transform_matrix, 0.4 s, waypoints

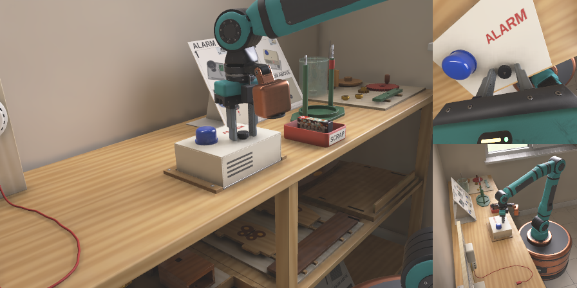R 478 22 88, 0 0 -100, -53 -85 0, 40. Camera 84 771 358, 50 -80 -33, -86 -51 -6
matrix: 0.848 -0.529 0.004 0.478 -0.529 -0.848 0.003 0.022 0.002 -0.004 -1.000 0.088; gripper: 0.040

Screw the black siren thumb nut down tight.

matrix: 0.879 -0.477 0.002 0.478 -0.477 -0.879 -0.001 0.023 0.003 0.000 -1.000 0.088; gripper: 0.000
